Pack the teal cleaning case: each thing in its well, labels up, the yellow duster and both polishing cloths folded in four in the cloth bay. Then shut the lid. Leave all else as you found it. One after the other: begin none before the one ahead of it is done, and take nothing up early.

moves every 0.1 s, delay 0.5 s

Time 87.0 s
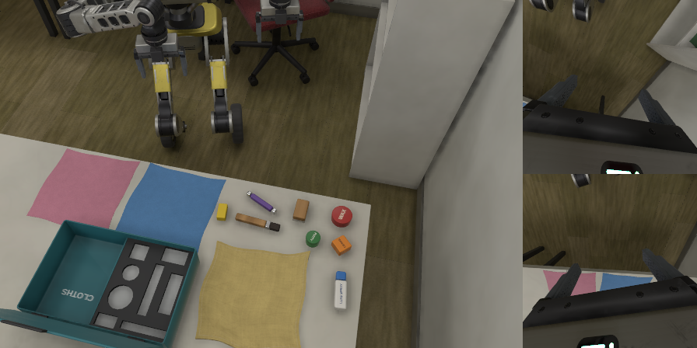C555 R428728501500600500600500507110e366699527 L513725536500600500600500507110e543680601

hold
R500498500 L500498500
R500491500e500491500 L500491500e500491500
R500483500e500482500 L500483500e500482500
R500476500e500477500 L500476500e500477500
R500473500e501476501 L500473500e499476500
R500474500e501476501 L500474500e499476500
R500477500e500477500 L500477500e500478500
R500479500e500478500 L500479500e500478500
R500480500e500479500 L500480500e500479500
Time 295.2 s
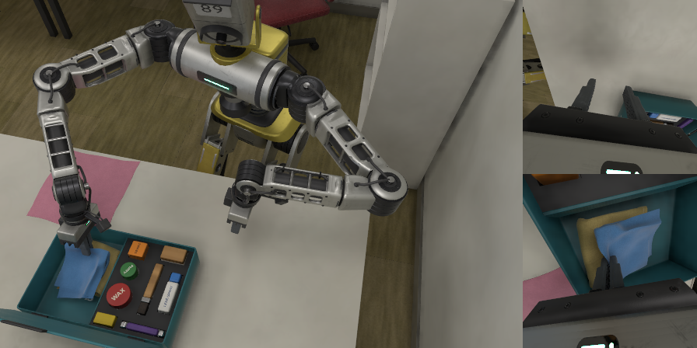C555 R385768377494596474478473406003e369696458 L483750389483598505473500404050e564702380

R500500500
hold
R500500500500501500527
R500500500
R500500500500500500500
hold
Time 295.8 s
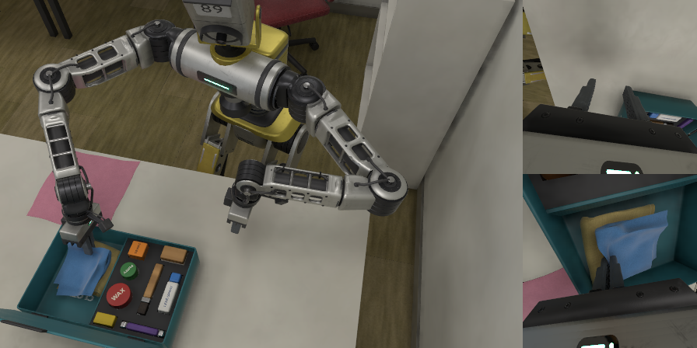C555 R385769378494597475478474406003e369697459 L483750389483598505473500404050e564702380

hold
hold
hold
R500497500
R500493500
R500489501
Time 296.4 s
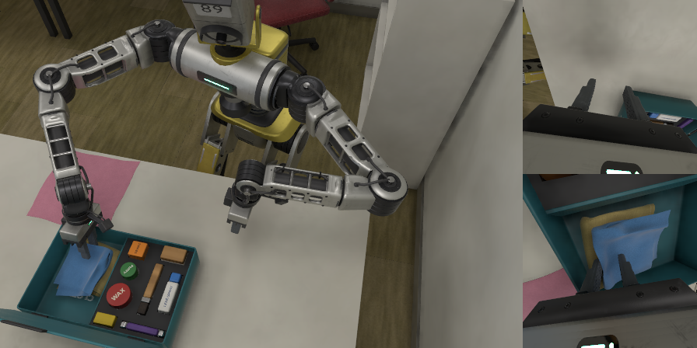C555 R385769378494597475477474406030e369697458 L483750389483598505473500404050e564702380

R500487502
R500485502
R501482501501499500500
R501480502502499499500
R501478504504500499500
R500478505505500499500
R502479505506500499500
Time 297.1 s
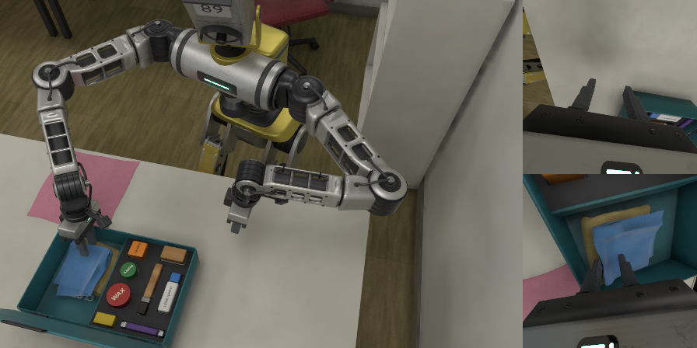C555 R385765378494597475477474406030e368695459 L483750389483598505473500404050e564702380

R502481505506500499500
R501483505505500499500
R500486504504501499500
R501489503504500499500
R501491502503500499500
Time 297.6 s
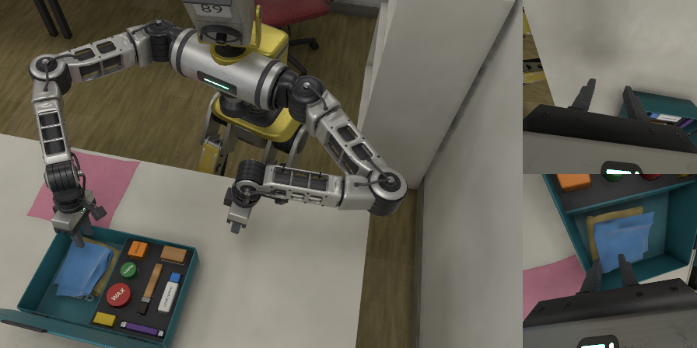C555 R386753380496598480478480405030e369689459 L483750389483598505473500404050e564702380

R500493501
R500497501501500500500
hold
hold
hold
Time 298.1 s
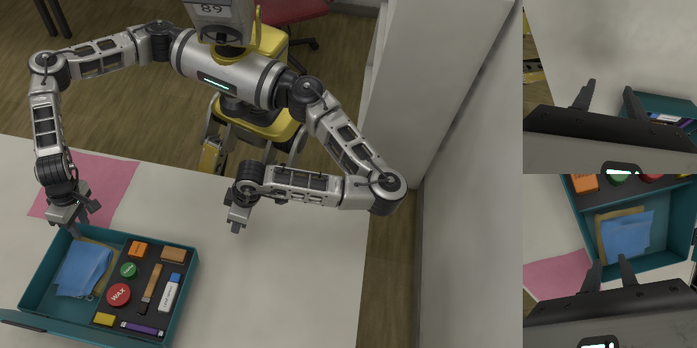C555 R386746382497599488477488403030e370686458 L483750389483598505473500404050e564702380

hold
R500500500 B500500499
B500500489
B500500472
R499500501 B500500456
B500500451
R499500501 B500500458
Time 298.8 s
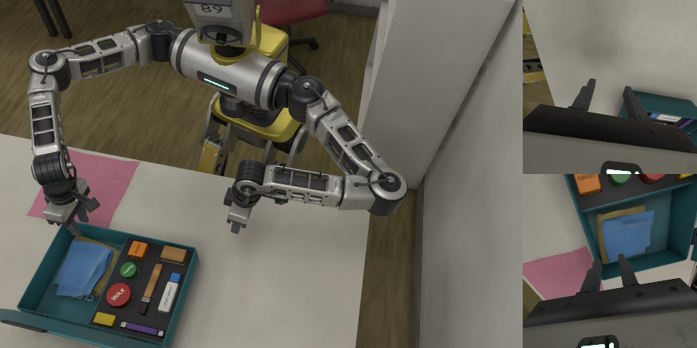C555 R386744383498599490477490403030e370685458 L483750389483598505473500404050e564702380

R500500500 B500500476
R501500499
hold
R501500499
hold
